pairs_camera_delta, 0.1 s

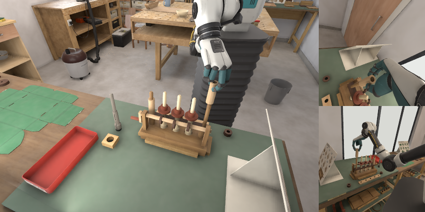R 175 -69 540, -1 76 65, 26 63 -73, 19, tips 15 29 124, 24 62 125, 6 63 125, -10 43 56, -22 42 51. Base. Camera 607, 1 -76 -65

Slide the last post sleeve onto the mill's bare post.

position x=+0 y=+0 z=+0 rotation rx=-0.1 ry=+0.0 rz=+0.0 grip=-14 thumb thumb_x=+0 thumb_y=+4 thumb_z=-1 index index_x=+0 index_y=-2 index_z=-1 middle middle_x=+0 middle_y=-2 middle_z=-1 ring ring_x=+0 ring_y=-1 ring_z=+3 little little_x=+1 little_y=-2 little_z=+2 | base forward=+0 left=+0 turn_left=+0.0
